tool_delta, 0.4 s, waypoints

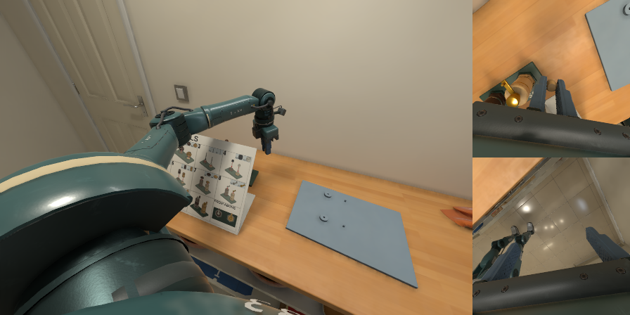R 636 190 -239, 0 100 0, 68 0 -73, 110. L 121 388 568, 17 98 6, 35 0 -94, 16. Base. Head 47 37. Camera 1444, 0 60 80, 100 0 0

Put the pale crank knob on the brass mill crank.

R500500500 L460419488500499499493 B500500500 E500500
